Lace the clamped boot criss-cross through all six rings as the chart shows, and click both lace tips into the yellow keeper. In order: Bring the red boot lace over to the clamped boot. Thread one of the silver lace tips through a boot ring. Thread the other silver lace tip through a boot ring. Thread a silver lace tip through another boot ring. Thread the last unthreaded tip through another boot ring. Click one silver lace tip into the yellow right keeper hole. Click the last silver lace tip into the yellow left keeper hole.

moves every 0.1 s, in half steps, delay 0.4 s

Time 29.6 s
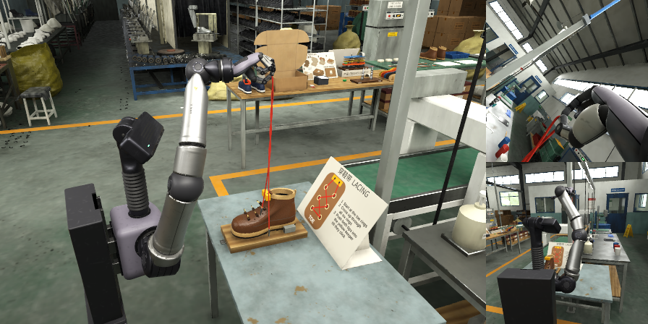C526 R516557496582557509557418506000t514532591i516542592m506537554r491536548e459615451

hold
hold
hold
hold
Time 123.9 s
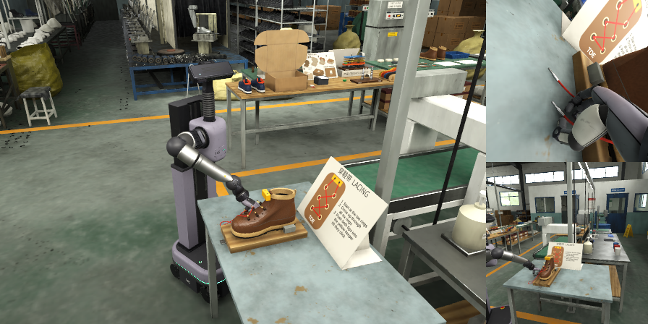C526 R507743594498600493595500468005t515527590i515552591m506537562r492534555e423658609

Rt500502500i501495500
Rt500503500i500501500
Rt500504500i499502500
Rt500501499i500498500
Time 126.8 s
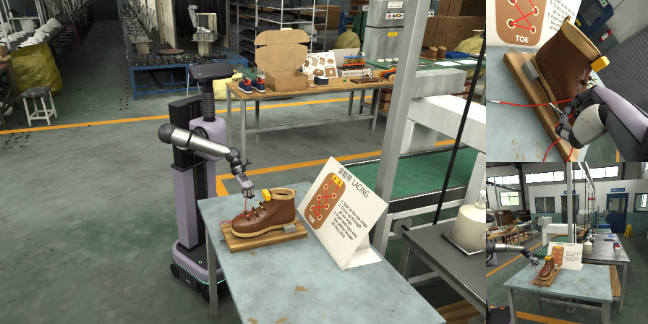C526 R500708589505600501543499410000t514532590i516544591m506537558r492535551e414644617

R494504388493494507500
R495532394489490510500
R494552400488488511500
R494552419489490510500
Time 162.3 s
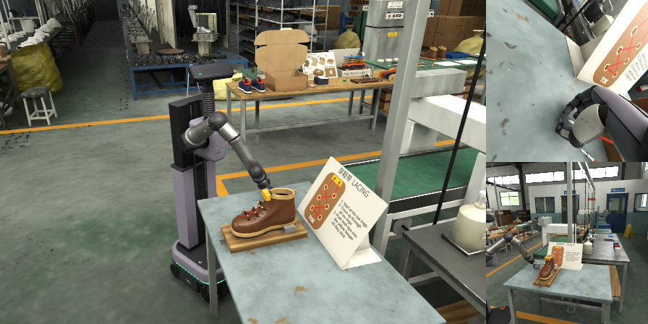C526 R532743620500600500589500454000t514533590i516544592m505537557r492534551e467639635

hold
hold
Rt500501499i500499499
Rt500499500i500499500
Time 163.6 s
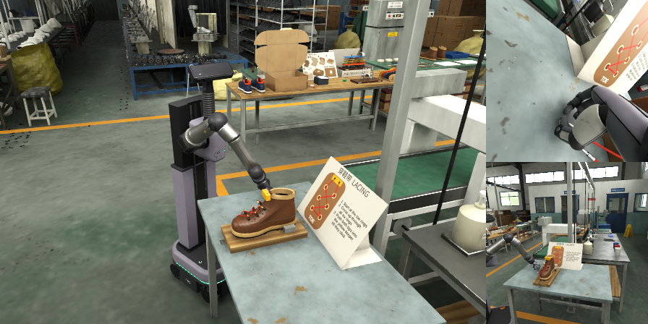C526 R532743620500600500589500454003t514528590i515550592m505537558r492534551e467640635

R499478502m500500502
R499464502
R501456503
R501460503
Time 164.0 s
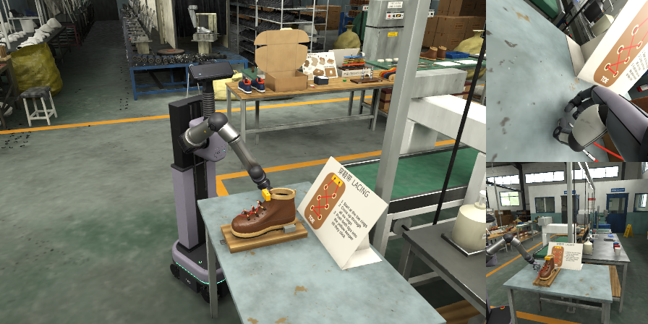C526 R532743620500600500589500454006t514526590i515553592m506537561r492534555e467639636

R500472500
hold
hold
hold
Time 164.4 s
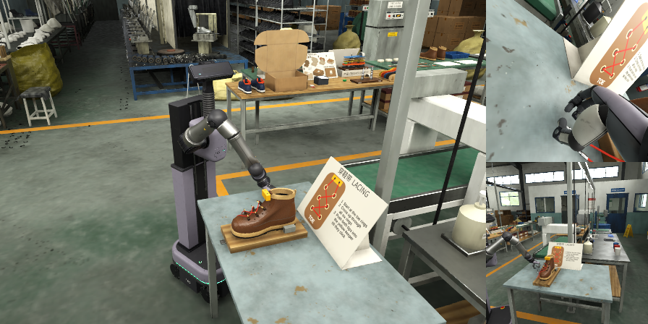C526 R532738620500600500589500454006t514526590i515553592m506537562r492534555e466635640

hold
hold
Re489506479
R501500503e478512460
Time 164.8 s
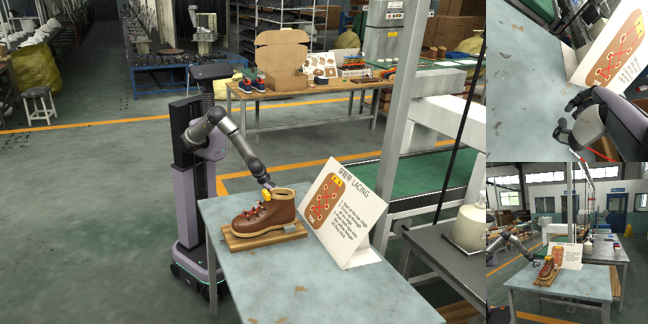C526 R532736620500600500589500454006t514526590i515553592m506537562r492534555e466634641

R501500503e466522441
Re455532428
Re446546417
Re441562409
R499498502e438576410
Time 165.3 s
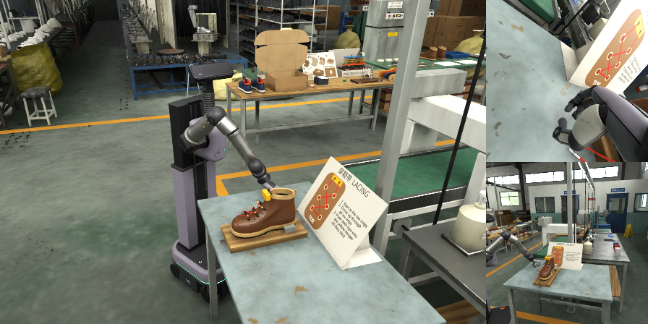C526 R532736620500600500589500454006t514526590i515553592m506537562r492534555e463635636

Re439586415
Re443596425
Re447602434
Re454606445
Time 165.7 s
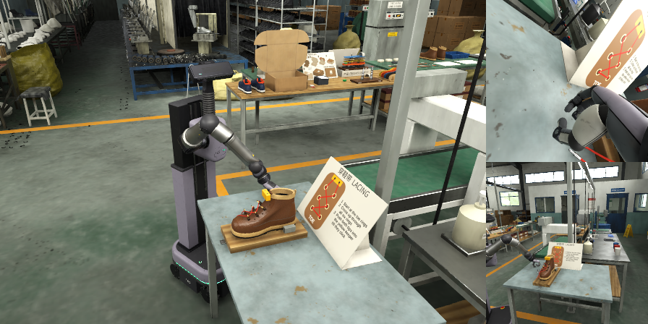C526 R533736620500600500589500454006t514526590i515553592m506537562r492534555e454644623

R499498497e468582464
Re479550480
hold
hold
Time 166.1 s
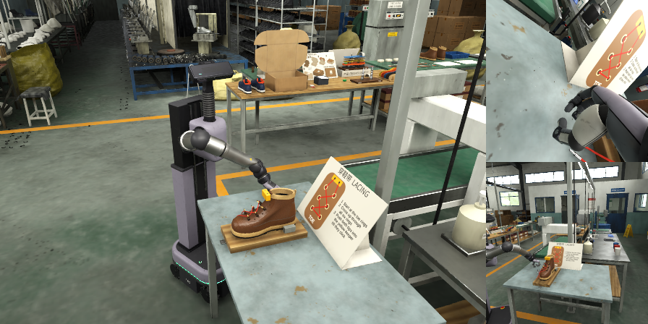C526 R533736621500600500589500454006t514526590i515553592m506537562r492534555e446659612

hold
hold
R493506481498494499500
R484514462498488499500
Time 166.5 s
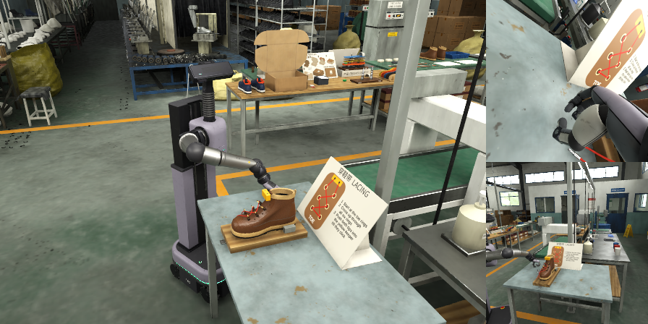C526 R532736620500600500589500454006t514526590i515553592m506537562r492534555e444665609

R479520450500486500500
R478524451500486500500
R485528467
R494530482
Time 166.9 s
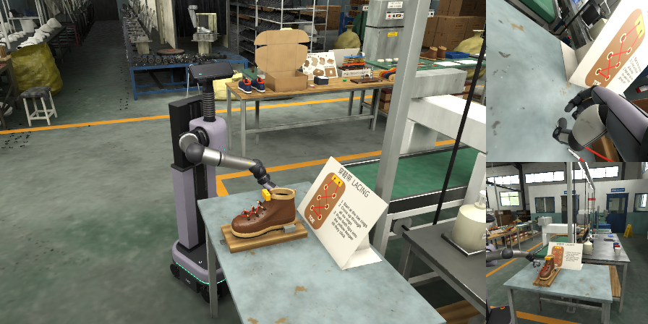C526 R532736618500600500590500456006t514526590i515553592m506537562r492534555e442666609

R508522491
R521514492
R530506490
R532502490
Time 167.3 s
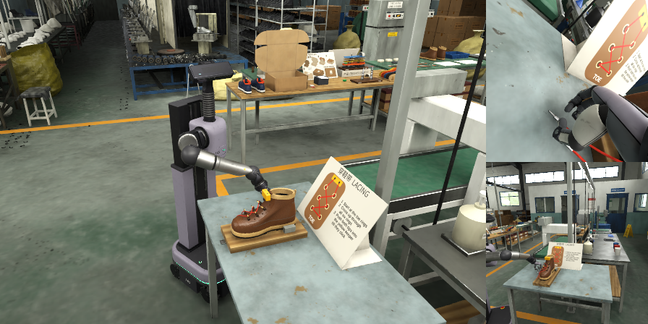C526 R529741611500600500592500462006t514526590i515553592m506537562r492534555e439668608

R525494490
R514486497
R495470504
R476458509
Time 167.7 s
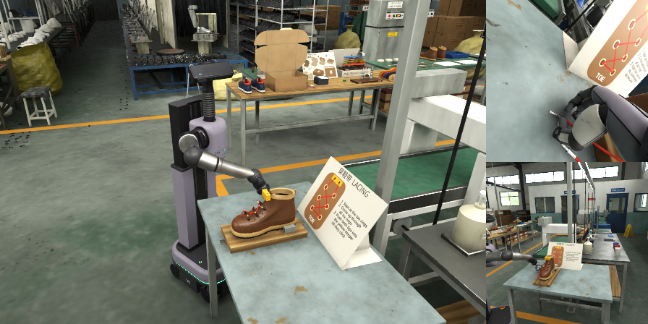C526 R533743609500600500592500462006t514526590i515553592m506537562r492534555e442669608

R458466495e449490492
R443482479
R436498463
R435506457
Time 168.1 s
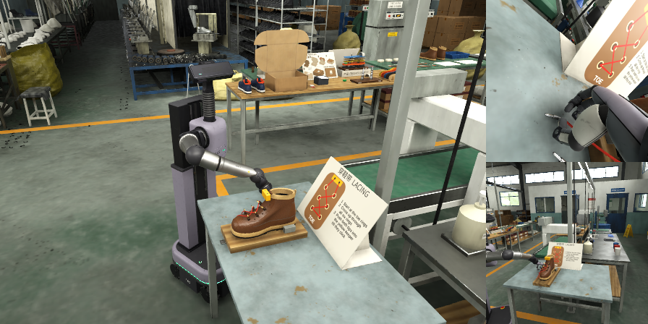C526 R533740609500600500592500462006t514526590i515553592m506537562r492534555e442667609

R452506468
hold
hold
hold
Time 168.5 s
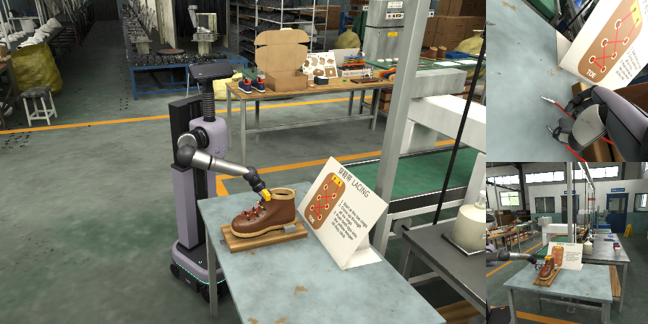C526 R524738604500600500592500462006t514526590i515553592m506537562r492534555e432667607

hold
hold
hold
R499508502
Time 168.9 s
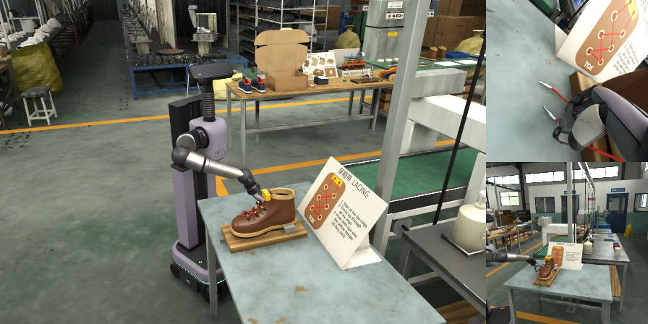C526 R520738602500600500592500462006t514526590i515553592m506537562r492534555e428667607

R498520503
R498528503
R498526503
R499518502
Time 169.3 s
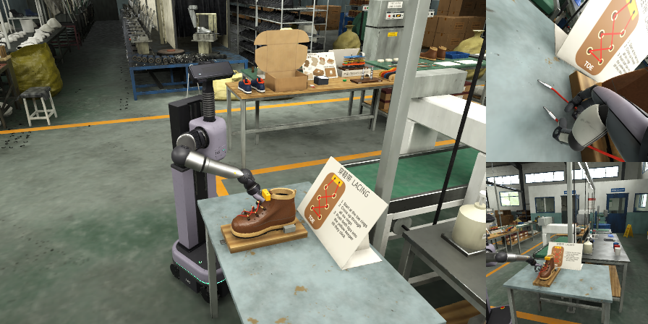C526 R520739602500600500592500462006t514526590i515553592m506537562r492534555e428668607

hold
hold
hold
hold
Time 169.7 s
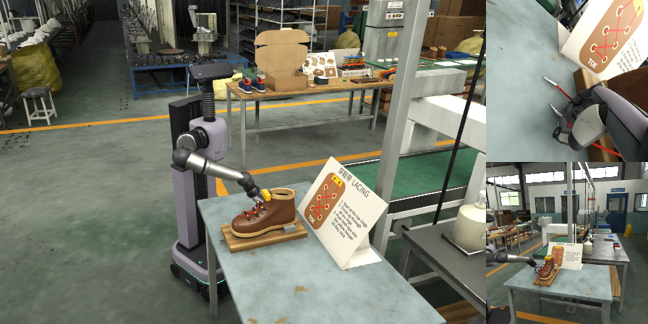C526 R520743602500600500592500462006t514526590i515553592m506537562r492534555e429669607

hold
hold
Rt501504500i501495500
Rt500504500
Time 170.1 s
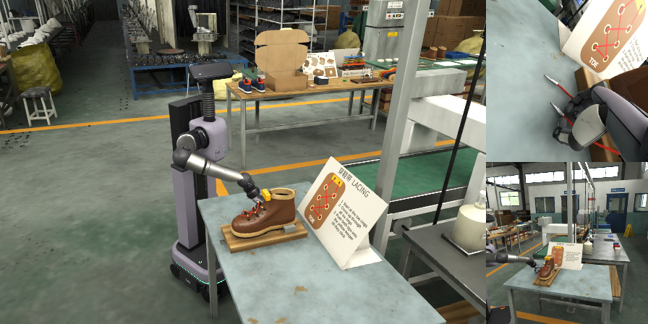C526 R520743602500600500592500462006t514526590i515553592m506537562r492534555e429669607

hold
Rt500503500i500495500
Ri500495500
Rt500503500
Rt500503500i500496500
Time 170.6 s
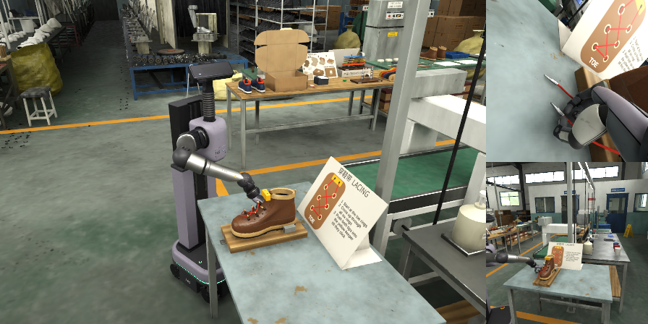C526 R520743602500600500592500462000t514530590i516549592m506537562r492534555e429669607

Rt500499500i500499500
Rt501502499i501497499m500500499r500500499
Ri501497498m500500498r500500498
Rm500500497
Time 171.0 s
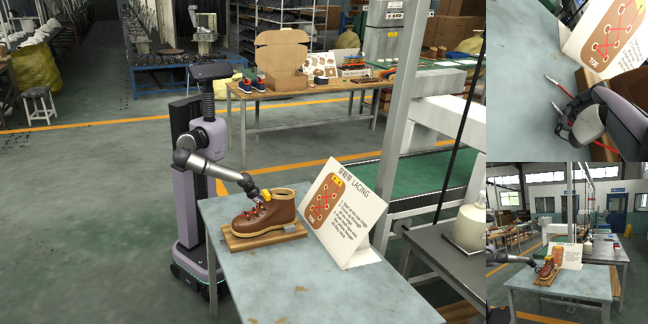C526 R520743602500600500592500462000t514532591i516545592m506537562r492534555e429669607

Rt500503499r500500498
Rm500500498r500500498
Rm500500498
Rr500501499
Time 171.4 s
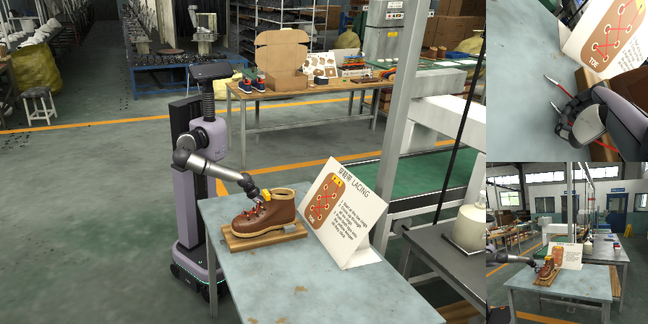C526 R520743602500600500592500462000t515531591i516544592m506537560r492534554e429669607

hold
hold
hold
hold
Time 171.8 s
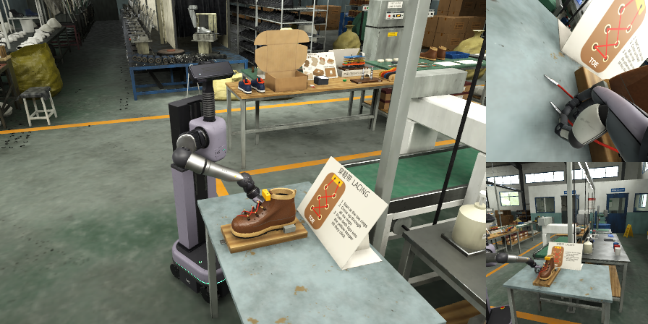C526 R520743602500600500592500462000t515532591i516544591m506537558r492534552e429669607

R501498503
R501490503
R501478503
R499458502
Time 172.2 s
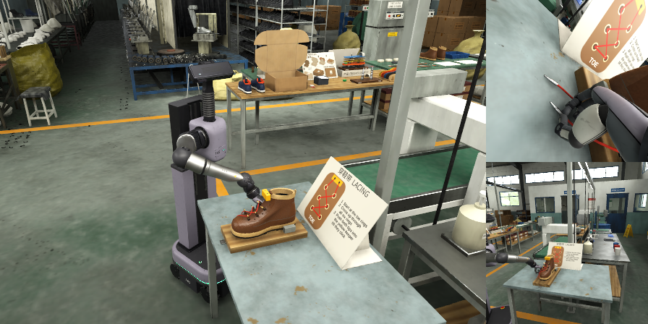C526 R520743602500600500592500462000t515532591i516544591m506537557r492535552e429669607

R496436500500504500500
R485410491502522497500e464472506
R472388480506542494500e453470508
R459370467510562492500e443466512
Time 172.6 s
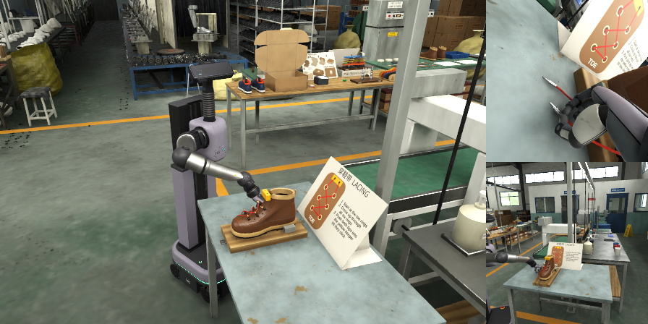C526 R520741602500600500592500462000t515532591i516544592m506537557r492535552e428668607

R450360462510574492500e444464515
R446358457511580490500
R449366454511582490500
R456390447507584493500
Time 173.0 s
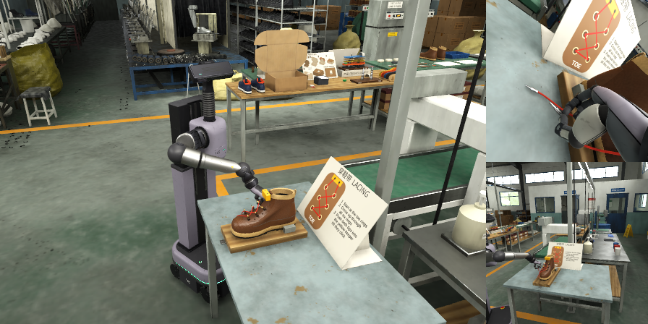C526 R516725599503600502584499446000t515532591i516544591m506537557r492535552e422663608

R467422444505586496500
R476450436501588498500
R483470433501588498500e549474504
R488482429500588500500e559480504
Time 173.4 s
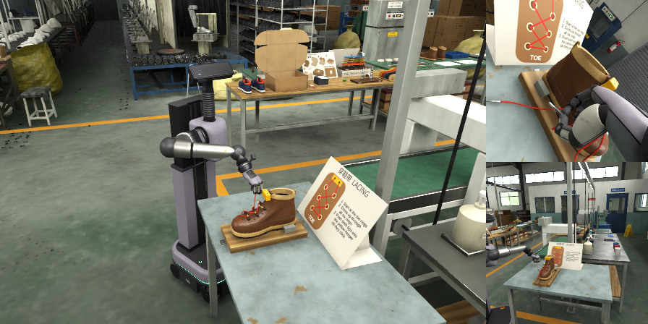C526 R508704592510599505553499415000t515532591i516544591m506537557r492535552e415658611

R493490425500582500500e564488502
R500500406497550501500
R504510387498512499500
R501522392499474490500
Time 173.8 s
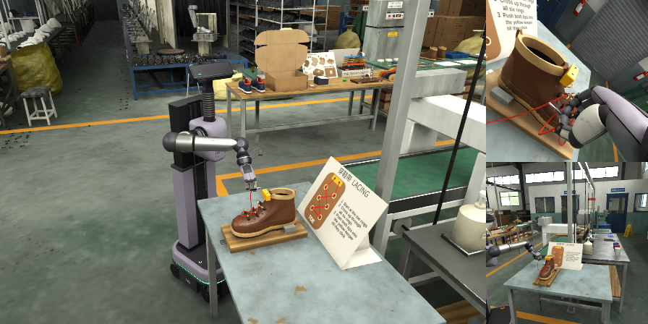C526 R505698581513599502507501400000t515532591i516544591m506537557r492535552e421653612

R494532414501450479500
R486538439501434468500
R483540459502430463500
R487526475499446471500
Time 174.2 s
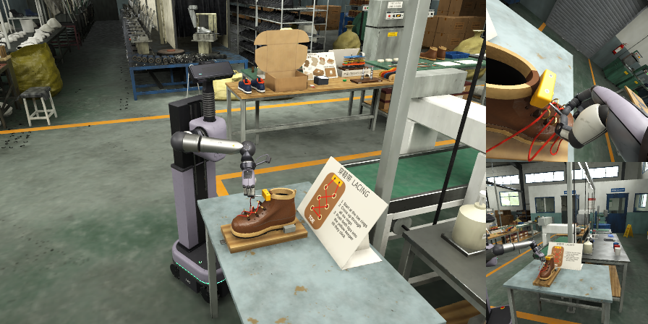C526 R505699565514599500491501400000t515532591i516544591m506537557r492535552e428654611

hold
hold
R499500502
hold
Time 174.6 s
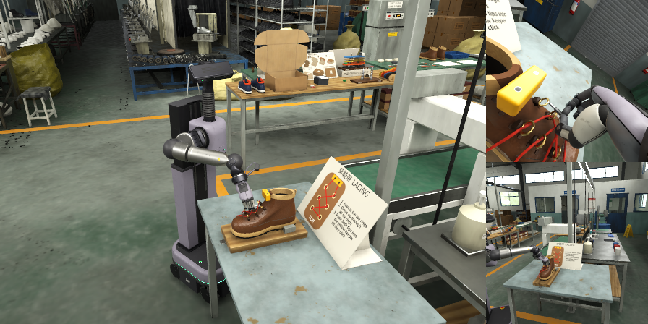C526 R503705557528596509525502403000t515532591i516544591m506537557r492535552e417662609

R499500502
hold
hold
hold
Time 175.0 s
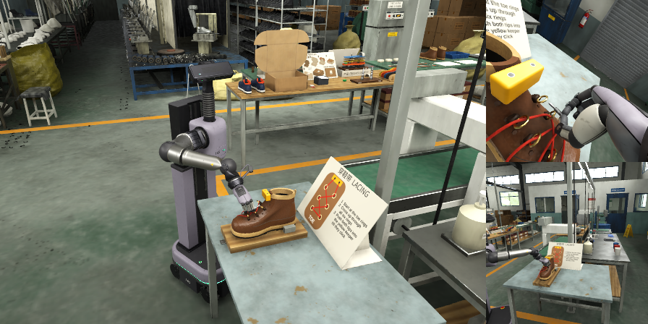C526 R503706556531595510531500405000t515532591i516544591m506537557r492535552e415664609

hold
hold
hold
hold
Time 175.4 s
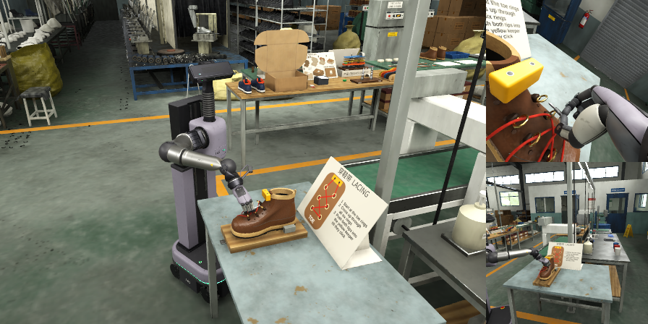C526 R503706556531595510531500405000t515532591i516544591m506537557r492535552e415664609

hold
hold
hold
hold
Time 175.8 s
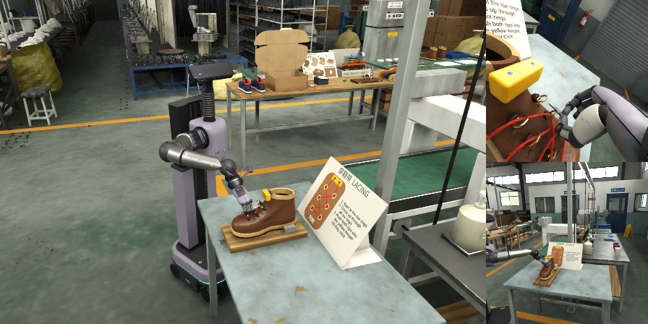C526 R503706556531595510531500405000t515532591i516544591m506537557r492535552e415664609

hold
hold
hold
hold
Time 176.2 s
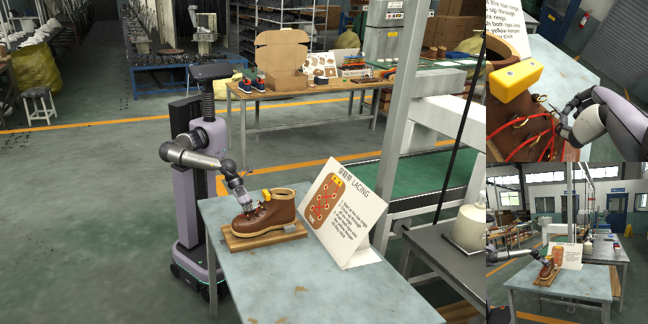C526 R503706556531595510531500405000t515532591i516544591m506537557r492535552e415664609

hold
hold
hold
hold
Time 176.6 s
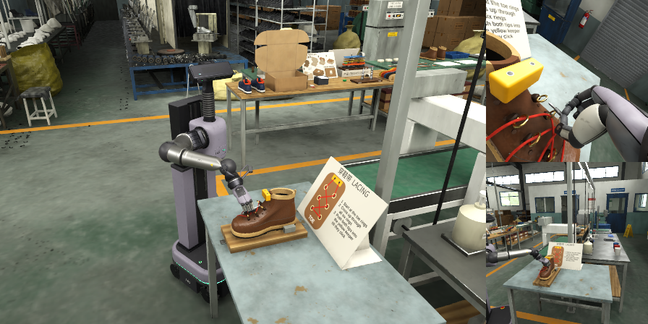C526 R503706556531595510531500405000t515532591i516544591m506537557r492535552e415664609

hold
hold
hold
hold
